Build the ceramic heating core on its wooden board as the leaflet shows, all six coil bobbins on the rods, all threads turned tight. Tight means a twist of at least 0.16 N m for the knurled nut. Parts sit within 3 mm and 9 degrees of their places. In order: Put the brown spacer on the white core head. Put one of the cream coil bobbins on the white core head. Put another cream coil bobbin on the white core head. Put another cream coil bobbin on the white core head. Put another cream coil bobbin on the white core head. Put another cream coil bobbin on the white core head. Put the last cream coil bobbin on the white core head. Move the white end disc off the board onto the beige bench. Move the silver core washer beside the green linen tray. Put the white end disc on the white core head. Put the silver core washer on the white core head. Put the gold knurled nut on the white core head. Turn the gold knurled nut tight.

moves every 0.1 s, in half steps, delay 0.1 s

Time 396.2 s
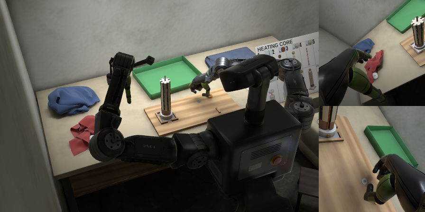C538 R537780627500600500417500555018t517524606i517570608m506543574r490540566l479539560e632728596 L456713544500600500537500407096t515512623i521394624m504394625r487393622l472396602e451695452

R503498500
R503502500
R503516500e497500500
R503530500
R503536500
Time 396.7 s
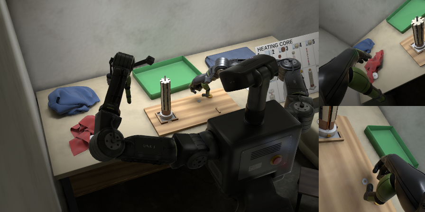C538 R537782627500600500417500555018t517524607i517570608m506543574r490540566l479539560e632728596 L456713544500600500537500407096t515512623i521394624m504394625r487393622l472396602e451695452

R504538498
R504530498
R501518498
R501508498
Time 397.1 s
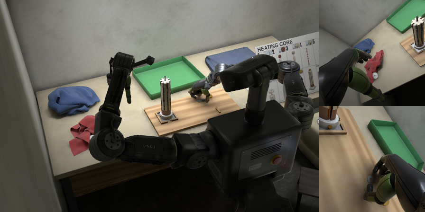C538 R537790627500600500417500555018t517524607i517570608m506543574r490540566l479539560e631732596 L456713544500600500537500407096t515512623i521394624m504394625r487393622l472396602e451695452

hold
hold
hold
Rt501505500i501495500
hold
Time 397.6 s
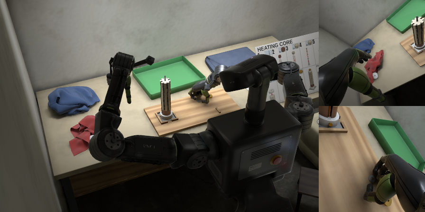C538 R537791627500600500417500555017t517524607i517569608m506543574r490540566l479539560e631732596 L456713544500600500537500407096t515512623i521394624m504394625r487393622l472396602e451695452

Rt500505500
Ri500495500
Ri500495500
Rt499497500i500495500
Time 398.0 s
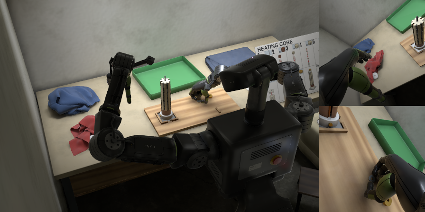C538 R537791627500600500417500555010t517529607i518564608m506543574r490540566l479539560e631732596 L456713544500600500537500407096t515512623i521394624m504394625r487393622l472396602e451695452

Rt500496500i501495500
Ri501495500
Ri500495500
Ri500495500
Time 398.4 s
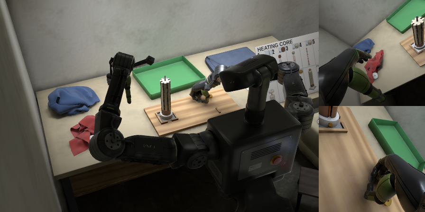C538 R537791627500600500417500555010t517526607i519558608m506543574r490540566l479539560e631732596 L456713544500600500537500407096t515512623i521394624m504394625r487393622l472396602e451695452

Ri500495500
Ri501495500
Rt500503499i500498499l500500499
Rt500505500i500497500l501500500
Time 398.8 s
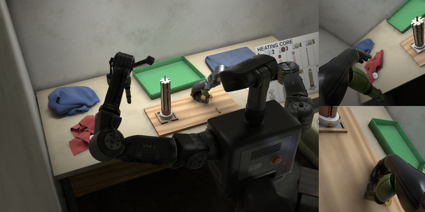C538 R537791627500600500417500555007t517526607i519553608m506543574r490540566l479539560e631732596 L456713544500600500537500407096t515512623i521394624m504394625r487393622l472396602e451695452

Rt500505500i500498500
Rt500505500
Rt500505500
Rt500505500
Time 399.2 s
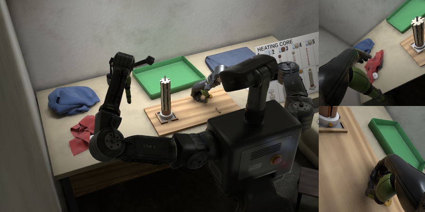C538 R537791627500600500417500555000t517533607i519551608m506543574r490540566l479539560e631732596 L456713544500600500537500407096t515512623i521394624m504394625r487393622l472396602e451695452

Rt500505500
Rt500505499
Rt500505499
Rt500505500
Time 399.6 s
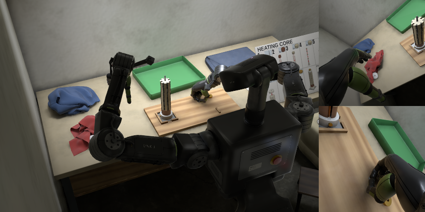C538 R537791627500600500417500555000t517538606i519551608m506543574r490540566l479539560e631732596 L456713544500600500537500407096t515512623i521394624m504394625r487393622l472396602e451695452

Ri500500499
R503490500t500490500i498514499
R503478500t500484500i498519499
R503468500i498516500
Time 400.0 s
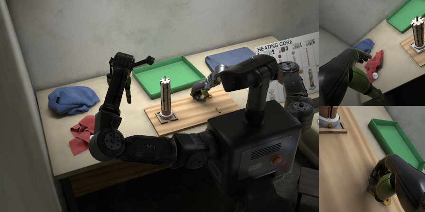C538 R537790627500600500417500555000t517536607i518558608m506544574r490540566l479539560e631732596 L456713544500600500537500407096t515512623i521394624m504394625r487393622l472396602e451695452

R504464498t500491501i499508500
R501462498t500497500
R501464498t500499499
R501474498
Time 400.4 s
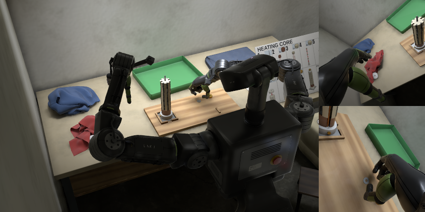C538 R537782627500600500417500555018t517524607i517570608m506544574r490540566l479539560e632728596 L456713544500600500537500407096t515512623i521394624m504394625r487393622l472396602e451695452

R503486500
hold
hold
R501516498
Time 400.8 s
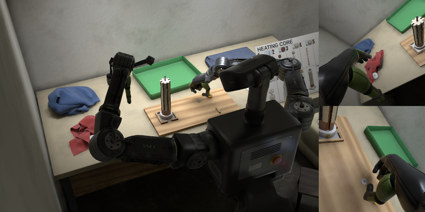C538 R537780627500600500417500555018t517524606i517570608m506544574r490540566l479539560e632728596 L456713544500600500537500407096t515512623i521394624m504394625r487393622l472396602e451695452

R501532498e497512500
R502540497e497512500
R503536500
R503530500
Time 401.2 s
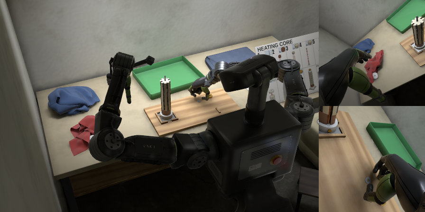C538 R537788627500600500417500555018t517524606i517570608m506544574r490540566l479539560e631731596 L456713544500600500537500407096t515512623i521394624m504394625r487393622l472396602e451695452

R503518500
R502508497
hold
hold
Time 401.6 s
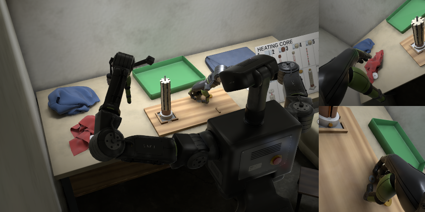C538 R537791627500600500417500555018t517524606i517570608m506544574r490540566l479539560e631732596 L456713544500600500537500407096t515512623i521394624m504394625r487393622l472396602e451695452

hold
Rt500505500i500495500
hold
Ri500495500
Ri501495500
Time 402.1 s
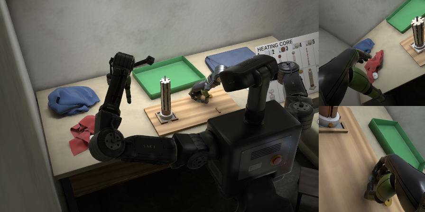C538 R537791627500600500417500555012t517528606i517566608m506543574r490540566l479539560e631732596 L456713544500600500537500407096t515512623i521394624m504394625r487393622l472396602e451695452

Rt500501500i500495500
R503498500t500497500i501495500
Rt500496500i501495500
Ri501495500
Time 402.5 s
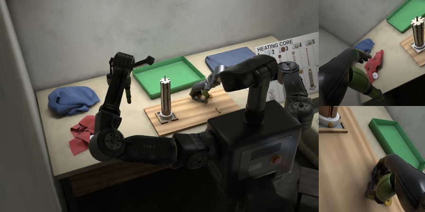C538 R537791627500600500417500555010t517528606i518561608m506543574r490540566l479539560e631732596 L456713544500600500537500407096t515512623i521394624m504394625r487393622l472396602e451695452

Ri500495499
Ri500495499
Ri500495500
Ri501495500
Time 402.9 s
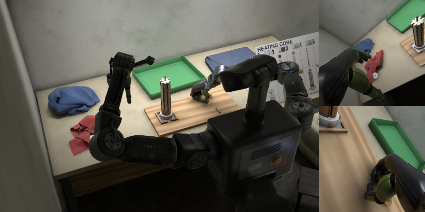C538 R537791627500600500417500555009t517525606i519555608m506543574r490540566l479539560e631732596 L456713544500600500537500407096t515512623i521394624m504394625r487393622l472396602e451695452

Rt500501500i500499500
Rt500505499i500498498m500500498r500500498l500500498
Rt500505500i500498500m500500501r499500500l499500500
Rt500505500i500498500m500500501
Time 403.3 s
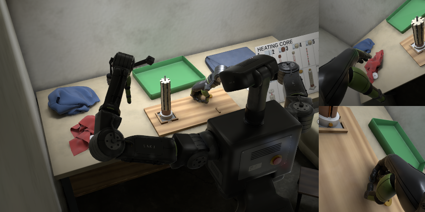C538 R537791627500600500417500555004t517529606i519552607m506543573r490540565l479539558e631732596 L456713544500600500537500407096t515512623i521394624m504394625r487393622l472396602e451695452

Rt500504501r500500501l500500501
Rt500505500
Rt500505500
Rt500505500
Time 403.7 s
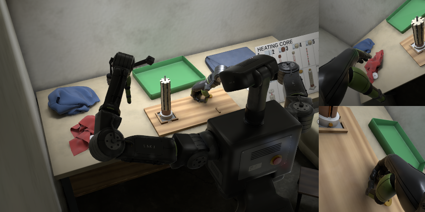C538 R537791627500600500417500555000t517534606i519551608m506543574r490540566l479539559e631732596 L456713544500600500537500407096t515512623i521394624m504394625r487393622l472396602e451695452

Rt500505500
Rt500505500
Rt500505500
Rt500505500
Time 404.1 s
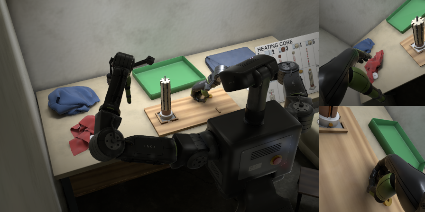C538 R537791627500600500417500555000t517540607i519552608m506543574r490540566l479539559e631732596 L456713544500600500537500407096t515512623i521394624m504394625r487393622l472396602e451695452

Rt501502498i501497498m500500499r500500499l500500499
R503490500t500499499i500498499
R503478500t500493500i499506500r499500500
R503468500t500487500i498515500m500500501r500500501l500500501
R501462498t500486501i498516500
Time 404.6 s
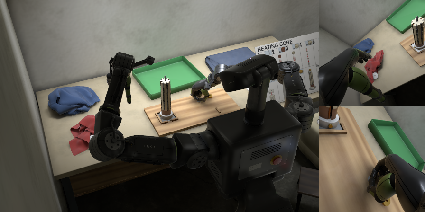C538 R537788627500600500417500555000t517537607i519554608m506543574r490540565l479539559e632731596 L456713544500600500537500407096t515512623i521394624m504394625r487393622l472396602e451695452

R501462498i499513500
R504464498t500494501i499506500
R504474498t500498499
R501486498
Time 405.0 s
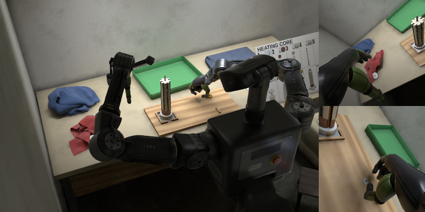C538 R537782627500600500417500555017t517525608i517569608m506543575r490540566l478539560e632728596 L456713544500600500537500407096t515512623i521394624m504394625r487393622l472396602e451695452

hold
hold
hold
R503516500
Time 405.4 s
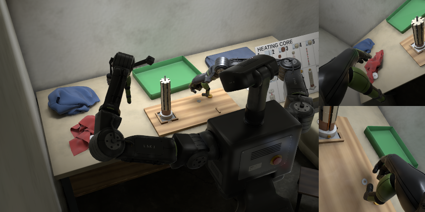C538 R537780627500600500417500555018t517524606i517570608m506543575r490540566l478539560e632728596 L456713544500600500537500407096t515512623i521394624m504394625r487393622l472396602e451695452

R503532500
R502540501e497514500
R502536501
R503528500
